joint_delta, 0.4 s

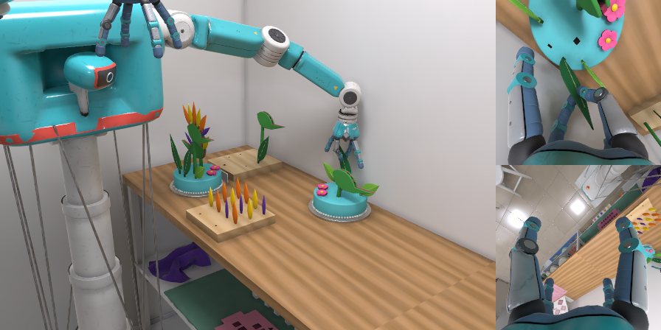R joints 105 18 -50 69 97 -115 -12, 419 21 604, 0 0 -100, 0 100 0, 126, tips 0 -73 123, 72 0 123, 0 72 123, -72 0 123. L joints 1 80 -38 45 -72 59 -136, 178 793 148, -7 2 -100, 0 -100 -2, 0, tips 0 6 123, 80 0 120, 0 -7 123, -76 0 122. Torso joints 679. Base. Camera 1276 -335 738, -77 52 -37, 57 82 -1

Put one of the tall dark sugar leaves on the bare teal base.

R500501500501500500500500t500500500m500500500 L498504501506501500503510t500506500i504500497m500493500r494500497 B500500500
